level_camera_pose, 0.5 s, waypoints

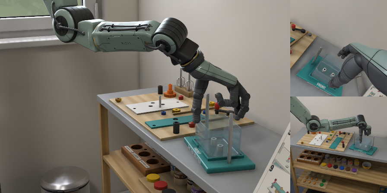R 194 356 1053, 8 100 3, 98 -8 19, 102, tips 19 -4 149, 31 117 150, 8 117 150, -14 48 80. Camera 477, 0 28 96, 100 1 0
R548589513508600503598492519102t500500500i500500500m500500500r500500500

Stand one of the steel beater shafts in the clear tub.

R549588513508600503598492520094t500497500i495505500m498467489
